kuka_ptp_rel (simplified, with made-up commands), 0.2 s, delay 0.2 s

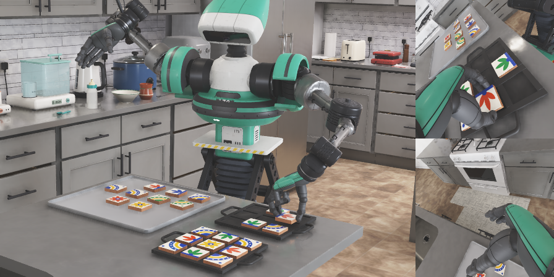R joints 21 122 20 129 -88 83 -24, 415 -318 420, 77 23 -59, 4 -95 -31, 96, tips 15 -12 123, 21 106 124, 4 106 125, -13 107 122, -28 104 102. L joints 74 50 -72 52 115 -93 -102, 515 354 40, -1 -1 -100, 20 98 -1, 46, tips 15 -16 124, 24 -77 126, 7 -77 125, -10 -43 56, -22 -42 50. Torso joints 323. Base. Camera 2230 836 632, -90 -38 -21, -39 92 3

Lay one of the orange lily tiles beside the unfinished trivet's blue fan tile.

L: PTP_REL {A1 -0.45, A2 -0.26, A3 0.03, A4 -0.38, A5 -0.10, A6 0.33, A7 -0.40}
L: GRIP(30.9)
